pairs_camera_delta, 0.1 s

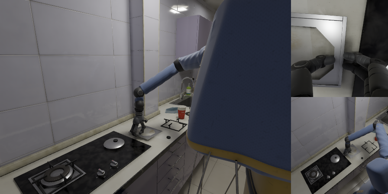R -60 318 1312, -4 98 20, -63 13 -77, 19, tips 0 -23 159, 15 18 160, -15 18 160. Base. Camera 637, -1 -97 -25

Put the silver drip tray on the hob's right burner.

position x=+1 y=-17 z=-3 rotation rx=-4.2 ry=-0.7 rz=+3.0 grip=-15 thumb thumb_x=+0 thumb_y=+18 thumb_z=-11 index index_x=+0 index_y=-14 index_z=-7 middle middle_x=+0 middle_y=-14 middle_z=-7 | base forward=+0 left=+0 turn_left=+0.0
